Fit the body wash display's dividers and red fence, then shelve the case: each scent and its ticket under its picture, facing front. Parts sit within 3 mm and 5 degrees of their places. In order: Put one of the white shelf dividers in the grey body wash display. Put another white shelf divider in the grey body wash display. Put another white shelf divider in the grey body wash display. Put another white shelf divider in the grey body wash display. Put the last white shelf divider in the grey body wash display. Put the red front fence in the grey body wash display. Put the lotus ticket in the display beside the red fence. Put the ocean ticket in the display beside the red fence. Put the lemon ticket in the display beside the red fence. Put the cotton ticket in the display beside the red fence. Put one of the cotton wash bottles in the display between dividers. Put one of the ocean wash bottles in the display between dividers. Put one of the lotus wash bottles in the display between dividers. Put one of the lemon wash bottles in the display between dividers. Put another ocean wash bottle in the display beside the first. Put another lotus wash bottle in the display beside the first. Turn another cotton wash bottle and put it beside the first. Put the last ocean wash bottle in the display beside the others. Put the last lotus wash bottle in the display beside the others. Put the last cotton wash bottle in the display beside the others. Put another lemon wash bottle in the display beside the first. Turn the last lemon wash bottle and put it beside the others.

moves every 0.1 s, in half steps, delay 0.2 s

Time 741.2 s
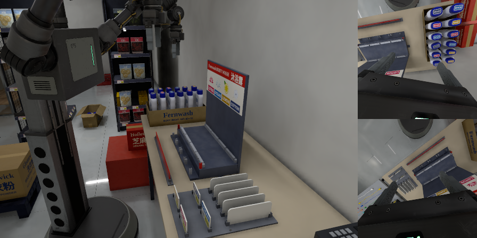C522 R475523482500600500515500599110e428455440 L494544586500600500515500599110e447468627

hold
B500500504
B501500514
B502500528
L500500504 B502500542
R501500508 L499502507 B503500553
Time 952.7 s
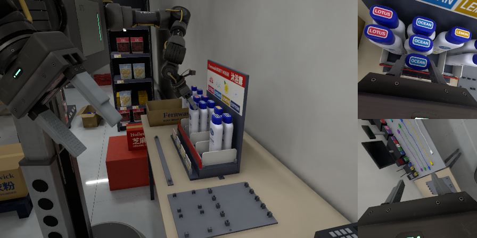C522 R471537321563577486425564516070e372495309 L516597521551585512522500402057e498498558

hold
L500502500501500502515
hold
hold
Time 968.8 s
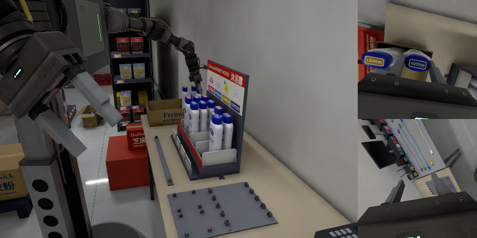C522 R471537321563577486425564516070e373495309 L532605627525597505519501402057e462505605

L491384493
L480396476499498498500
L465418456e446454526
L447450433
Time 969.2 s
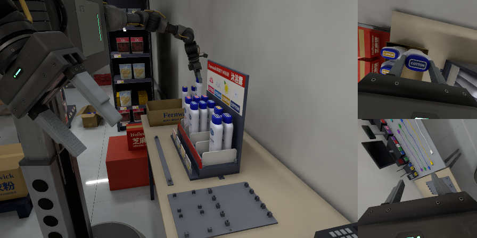C522 R471537321563577486425564516070e373495309 L530584626525597506519501402057e455493610

L434478417500498500500
L427496409
L430498405
L429500404497498499500
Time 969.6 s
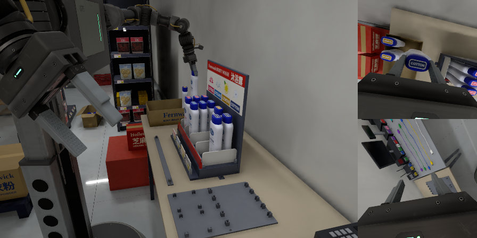C522 R471537321563577486425564516070e373495309 L519576613526596507521501402057e442490615

L430500405
L426502407498498501500
L428500406
L431500405e513490495
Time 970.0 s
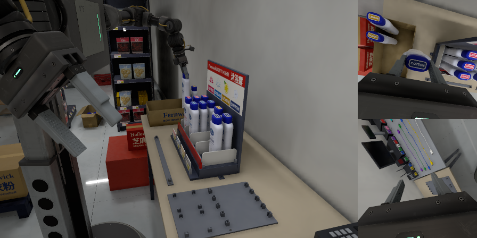C522 R471537321563577486425564516070e373495309 L505576594526596507522501402057e435492618

L439500402498498501500
L457498392
L476498387
L500498383
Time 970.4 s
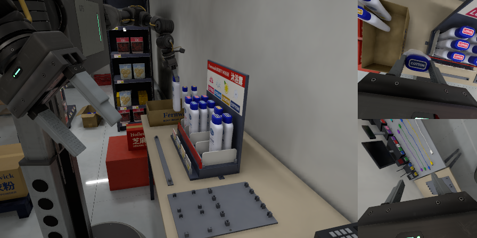C522 R471537321563577486425564516070e373495309 L491576575526596507523500403057e442490616

L518500383
L526498384e642470398
L526498384e635456379
L526496388e618460370
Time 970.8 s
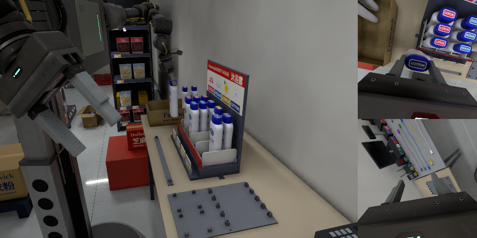C522 R471537321563577486425564516070e373495309 L492577552526596506523500403057e469485600

L525496386e603474364
L525496386e584484371
L526498388e568490374
L526496388e554488372
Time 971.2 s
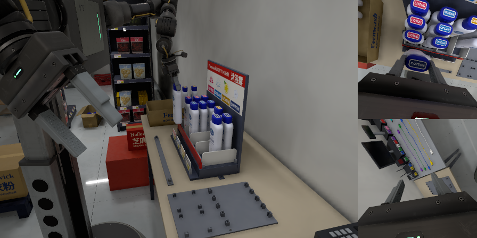C522 R471537321563577486425564516070e373495309 L497577526525597506523500403057e490480573

L525496386e543474366
L526496388e531474373
L528496387e522486379
L526496388e515500388
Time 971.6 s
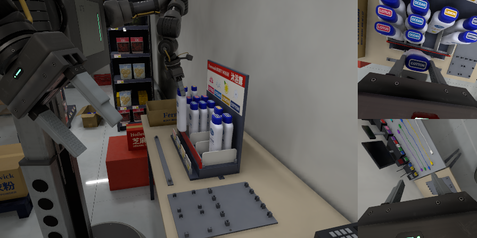C522 R471537321563577486425564516070e373495309 L502577506525597506523500403057e500476547

L527496390e509504395
L535498395e504510403
L546498406e501510422
L567500443e500510457
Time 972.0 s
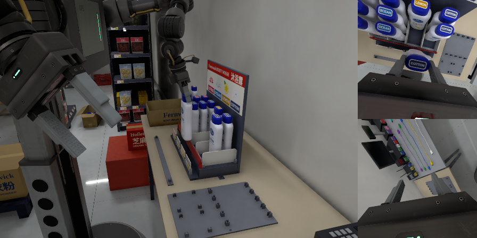C522 R471537321563577486425564516070e373495309 L509577481525597507523501403057e502476525

L582502484e501510493
L573502509
L552500516e503516514
L524498512
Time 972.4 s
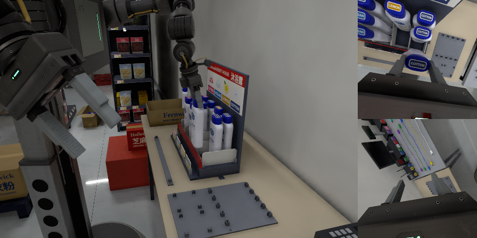C522 R471537320563577486425564517070e372495309 L521578473525597506523501403057e502479521

hold
hold
hold
hold
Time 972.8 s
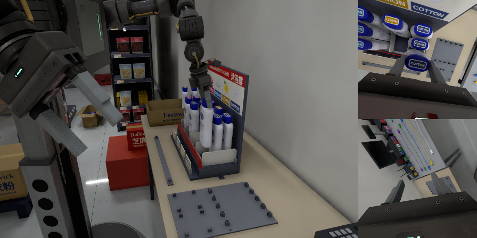C522 R471537321563577486425564516070e373495309 L526578475525597506523500403057e502480522

hold
hold
hold
hold
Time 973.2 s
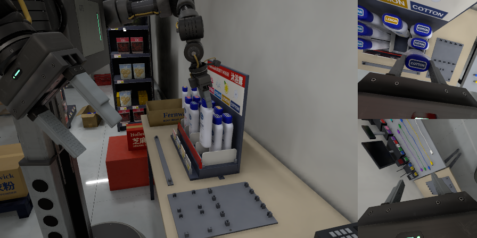C522 R471537321563577486425564516070e372495309 L526578475525597506523500403057e502480522

hold
L502506499
L503516501
L503526501
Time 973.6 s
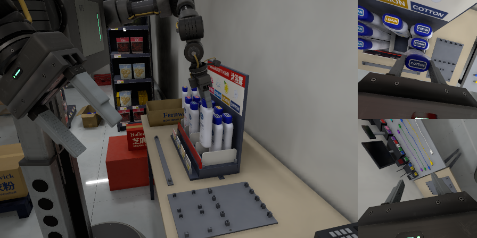C522 R471537321563577486425564517070e373495309 L526578474525597506523500403057e502481522

L501532502
L498544501
L498552501
L497556499
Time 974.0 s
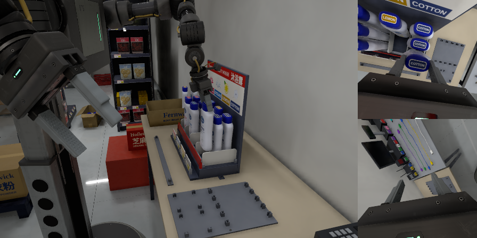C522 R471537321563577486425564516070e373495309 L527584475525597506523500403057e503486522

L498552501
L498538501
L498522501
L498508501
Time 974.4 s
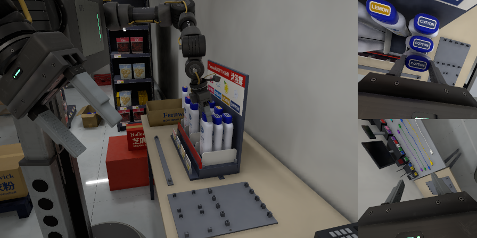C522 R471537321563577486425564516070e373495309 L526596475525597506523500403057e503495520

hold
L498502501
hold
hold
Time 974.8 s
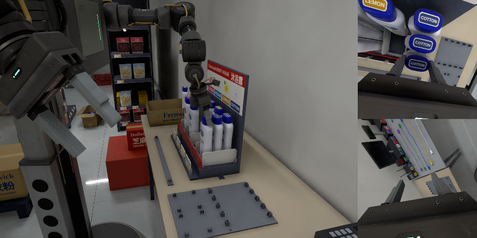C522 R471537321563577486425564516070e373495309 L526597475526596506523500403057e503496520

L500504500500500500515
hold
hold
hold
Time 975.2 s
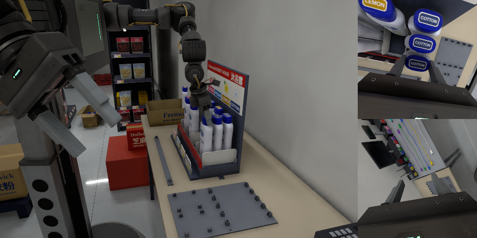C522 R471537321563577486425564516070e373495309 L526598475526596506523500403068e503496520

L498490501
L496474500
L491450506
L485424517e498436522
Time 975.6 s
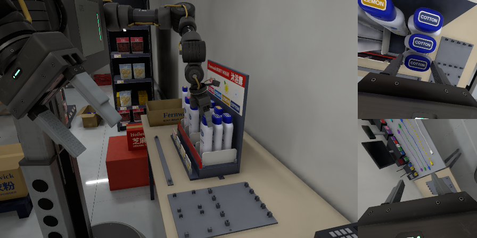C522 R471537321563577486425564516070e373495309 L526596475526596506523500403072e503494520

L483424543
L485452581
L488486610501500502500
L492500624
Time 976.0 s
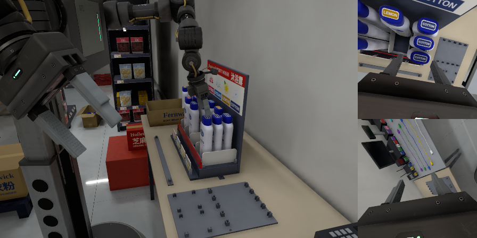C522 R471537320563577486425564517070e373495309 L524584480526596506523500403072e503484530

L492504624e479494614
L491502618e472490608
L491500618
L489500618500502500500
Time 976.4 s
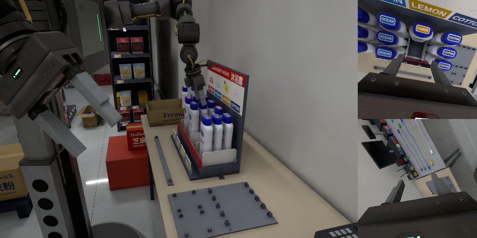C522 R471537321563577486425564516070e373495309 L522583507526596506523500403072e499482553

L490502620
L490504620
L491504622e432520609
L490502620
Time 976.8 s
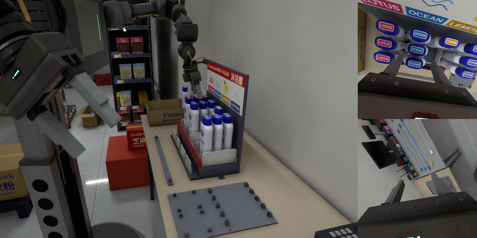C522 R471537320563577486425564517070e372495309 L521583528526596506522500402072e489482576

L491502618
L491502618
L493504617
L494506619e417522568
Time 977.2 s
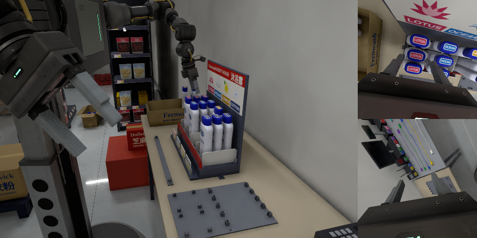C522 R471537321563577486425564516070e372495309 L519584552526596506522500402072e473486596

L498508617500500500510e424524557
L498512619
L503514620
L504516617
